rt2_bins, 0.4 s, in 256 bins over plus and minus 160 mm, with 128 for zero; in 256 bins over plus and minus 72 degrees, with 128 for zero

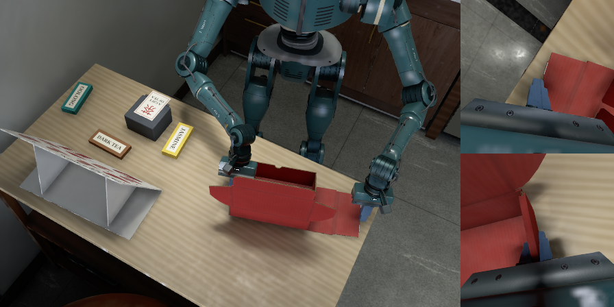R 578 -92 23, 48 1 -87, 2 -100 0, 9. L 550 310 20, 22 -1 -97, 11 -99 4, 0. Base. Camera 1303 64 1314, -56 -13 -82, -25 97 1

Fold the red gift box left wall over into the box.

0 128 128 128 128 128 128 254 127 114 153 108 125 124 254 128 128 128
